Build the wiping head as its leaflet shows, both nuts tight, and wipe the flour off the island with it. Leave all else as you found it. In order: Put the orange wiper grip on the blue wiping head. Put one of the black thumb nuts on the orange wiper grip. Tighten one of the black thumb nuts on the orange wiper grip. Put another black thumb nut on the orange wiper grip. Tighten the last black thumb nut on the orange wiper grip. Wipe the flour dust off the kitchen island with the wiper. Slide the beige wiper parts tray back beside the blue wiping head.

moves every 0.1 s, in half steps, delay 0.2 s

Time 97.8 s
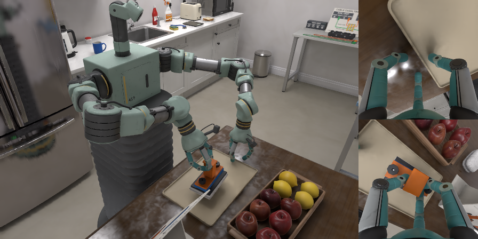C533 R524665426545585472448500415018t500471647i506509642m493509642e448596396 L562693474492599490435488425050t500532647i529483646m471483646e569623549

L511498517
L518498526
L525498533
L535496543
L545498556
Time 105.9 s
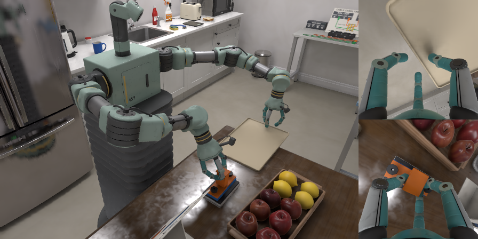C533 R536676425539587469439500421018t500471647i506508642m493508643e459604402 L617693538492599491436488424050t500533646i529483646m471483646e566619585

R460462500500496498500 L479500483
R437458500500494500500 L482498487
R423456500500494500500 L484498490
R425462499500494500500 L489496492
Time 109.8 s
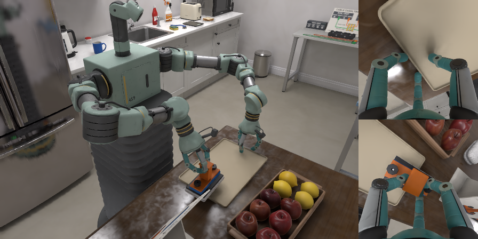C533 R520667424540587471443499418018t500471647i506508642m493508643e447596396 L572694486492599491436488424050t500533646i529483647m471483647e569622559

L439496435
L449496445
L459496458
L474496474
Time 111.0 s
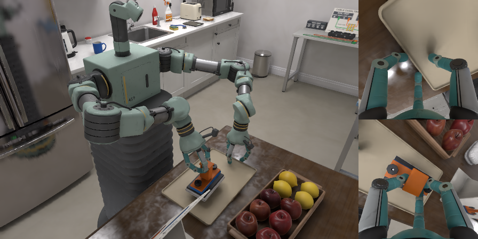C533 R522668426540587471442500418018t500471647i506508642m493508643e451597398 L559693471492599491436488424049t500533646i529485647m471485646e568623547

R513528520500502500500 L515422542487506494500i500498500
R502520510 L521412570474512492500m500497500
R497508505 L525408593466516489500
L529410609459520486500
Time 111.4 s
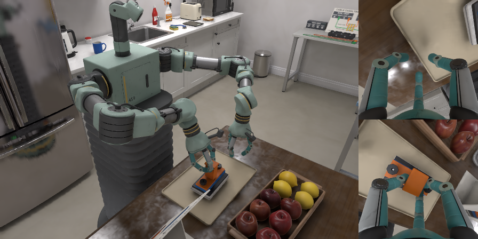C533 R526673431539587471441500419018t500471647i506508642m493508643e457601400 L562683476494599487434486426049t500533646i528484647m472485646e570617556

L529414609459518486500
L525428593466516489500
L517444570474512492500
L508466539485508494500
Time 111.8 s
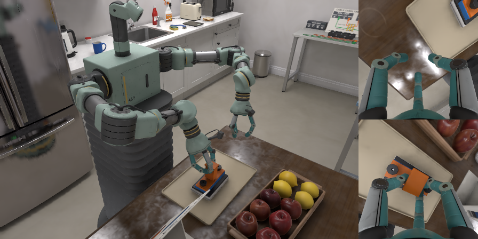C533 R526674431539587471441500419018t500471647i506508642m493508643e457601400 L566671490498595468427477436049t500533646i528484647m472483646e568615579

L503482518
hold
hold
hold
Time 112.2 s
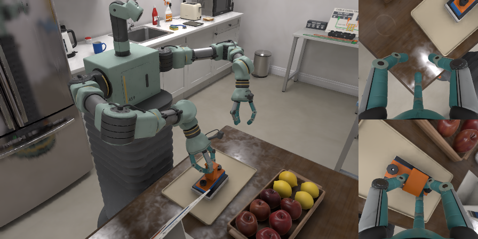C533 R526674431539587471441500419018t500471647i506508642m493508643e456601400 L569664498500590457422473443049t500533646i528483647m472483646e563614593

hold
hold
hold
R498496502
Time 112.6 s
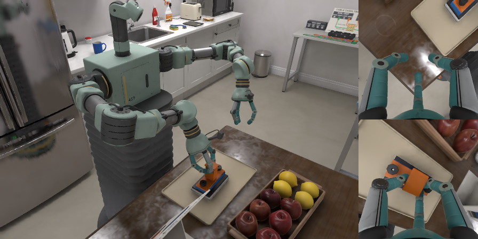C533 R526674431539587471441500419018t500471647i506508642m493508643e457601400 L569664499499590457422473443049t500533646i528483647m472483646e563614594

hold
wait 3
R496498501t500519493i499489497m501489497
R498498502t500501500i499500500m501500500
Rt500498500i501501500m499501500
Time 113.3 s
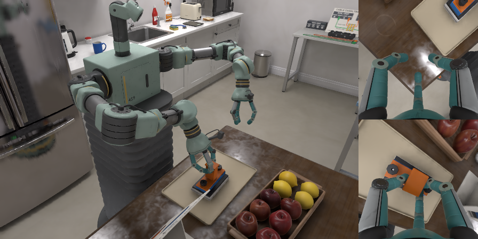C533 R527674431539587471441500419019t500470647i506509643m493509643e457601401 L569664499499590457422473443049t500533646i528483647m472483646e563614594

R499500504t500497500i503501500m497501500
R501500504t500497500i504501500m496501500
R499496506t500493500i514505502m486505502
R491482509t500487500i527511503m473511503
R480462513t500491500i531513502m470512502
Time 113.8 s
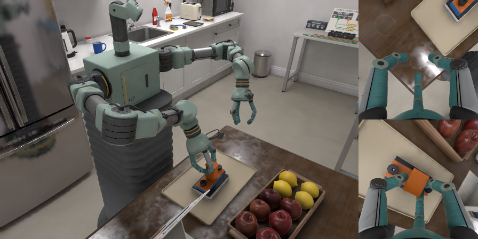C533 R527674432539587471441500419028t500466647i510512643m489512643e458602401 L569664498499591457422473443049t500533646i528483647m472483646e563614594

R462432514t500497499i529510500m481507501
R444406515t500503499i513503500m494502500
R429392511t500503500i499498501m502499501 L496496499
R422392508i493497501
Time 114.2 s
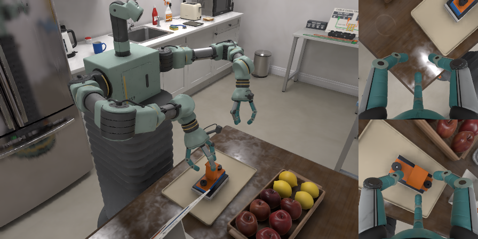C533 R523665434540587471441500419073t500458646i542524645m463521646e455595400 L569664499499590457422473443049t500533646i528483647m472483646e563614594

R432408505i493497501
R446428504
R466456503
hold
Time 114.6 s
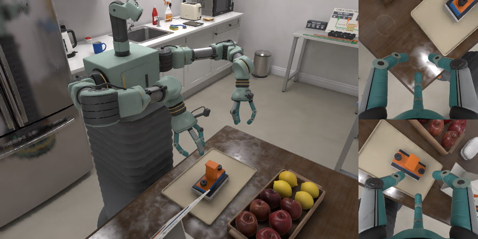C533 R512650435540587471441500419065t500460647i536520646m465520647e446584399 L569664498500590457422473443049t500533646i528483647m472483646e563614593

hold
hold
hold
hold
